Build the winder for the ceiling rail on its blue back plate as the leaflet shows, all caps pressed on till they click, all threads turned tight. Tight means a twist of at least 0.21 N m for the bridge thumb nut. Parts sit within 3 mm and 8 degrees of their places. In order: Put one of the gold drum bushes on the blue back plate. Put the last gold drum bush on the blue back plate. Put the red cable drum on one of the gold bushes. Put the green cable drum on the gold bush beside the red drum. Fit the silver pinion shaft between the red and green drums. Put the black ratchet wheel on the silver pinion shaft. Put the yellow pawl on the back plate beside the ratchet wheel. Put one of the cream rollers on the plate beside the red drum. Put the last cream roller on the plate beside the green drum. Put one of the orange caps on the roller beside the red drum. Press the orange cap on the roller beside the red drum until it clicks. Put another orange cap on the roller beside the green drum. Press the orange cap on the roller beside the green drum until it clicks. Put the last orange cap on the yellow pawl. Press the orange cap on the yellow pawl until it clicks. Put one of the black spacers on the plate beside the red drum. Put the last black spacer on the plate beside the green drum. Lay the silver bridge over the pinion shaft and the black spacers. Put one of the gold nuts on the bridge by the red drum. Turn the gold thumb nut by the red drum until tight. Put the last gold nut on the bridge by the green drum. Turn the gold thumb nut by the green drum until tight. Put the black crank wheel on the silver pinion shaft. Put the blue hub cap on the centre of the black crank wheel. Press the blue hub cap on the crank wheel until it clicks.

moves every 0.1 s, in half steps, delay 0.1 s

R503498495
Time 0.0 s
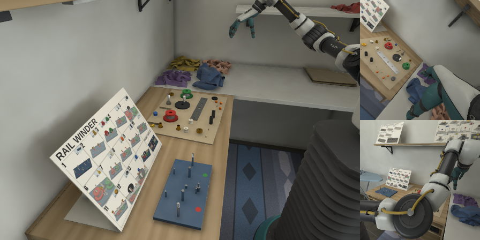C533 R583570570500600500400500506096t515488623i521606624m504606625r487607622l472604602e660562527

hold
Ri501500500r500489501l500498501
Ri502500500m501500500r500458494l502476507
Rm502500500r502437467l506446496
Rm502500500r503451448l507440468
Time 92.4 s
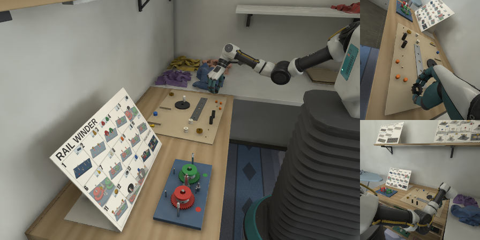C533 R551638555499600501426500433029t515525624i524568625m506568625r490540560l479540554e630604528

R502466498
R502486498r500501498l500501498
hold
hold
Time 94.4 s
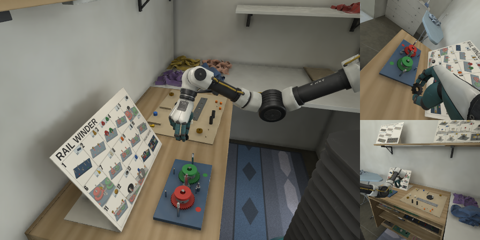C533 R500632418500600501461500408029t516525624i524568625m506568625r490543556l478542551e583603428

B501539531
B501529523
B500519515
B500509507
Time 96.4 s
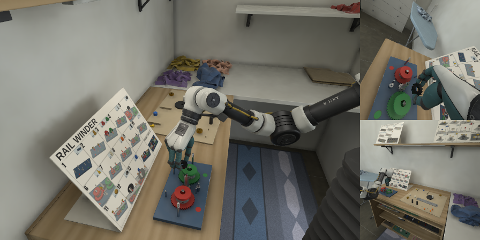C533 R499632390500600499437499423029t516525624i524568625m506568625r490543556l478542551e586610409

R510496488498538500500
R510496488500538500500
R510498488500538500500
R508496488500538500500t500512497
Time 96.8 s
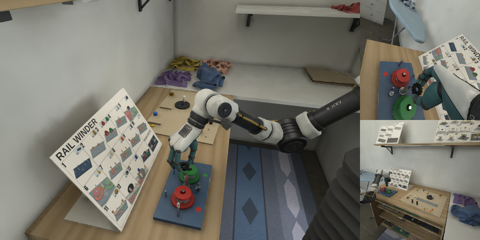C533 R501632388499600498415498447029t516525624i524568625m506568625r490543556l478542551e593617405

R508496488500538500500
R508496488500540500500
R510498490500538500500
R508496490498536500500
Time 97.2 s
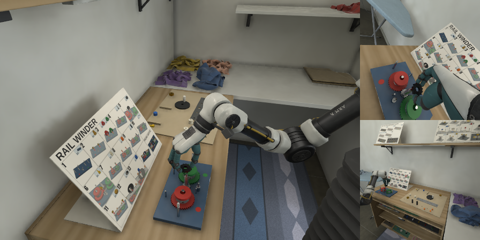C533 R502632386499600498405498470029t515524624i524568625m506568625r490543556l478542551e595620399

R507504493500528498500
R505508493500518498500
R503506495500508500500
hold
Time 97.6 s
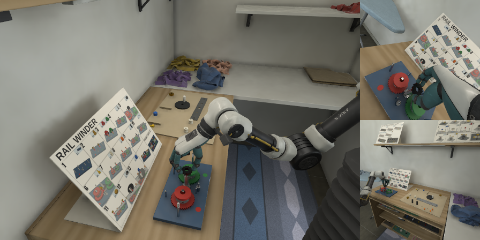C533 R503634384499600497401499487029t515524624i524568625m506568625r490543556l478542551e598622392

hold
hold
R504498497500498500500
R503500495500496500500
R501506496502494500500
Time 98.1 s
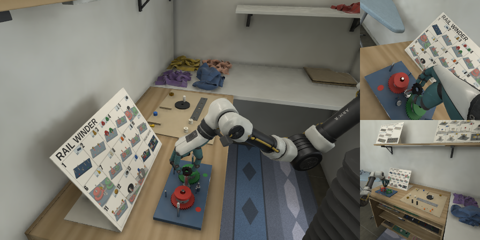C533 R503634384499600497401499486029t515524624i524568625m506568625r490543556l478542551e598622392

R501512496
R502516498500498500500
R504518499
R502516500
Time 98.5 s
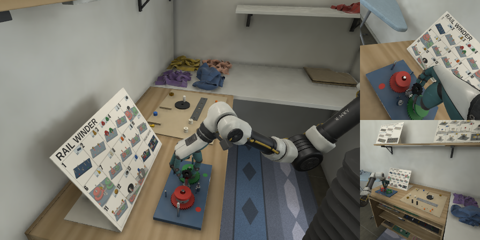C533 R503638384499600497401499484029t515524624i524568625m506568625r490543556l478542551e599623392

R504512497
hold
R502498498
hold
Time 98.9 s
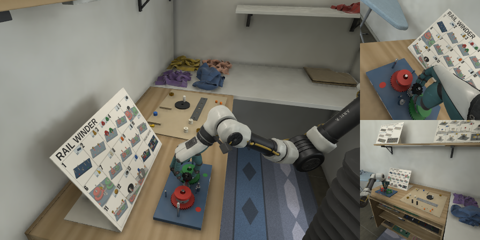C533 R503640384499600497401499484029t515524624i524568625m506568625r490543556l478542551e600624392

hold
R502512500
R502528500
R504536499
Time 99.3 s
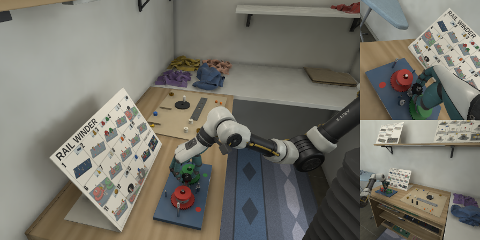C533 R503643384499600497401499484029t515524624i524568625m506568625r490543556l478542551e601624392

R502530498
R502518498
hold
hold
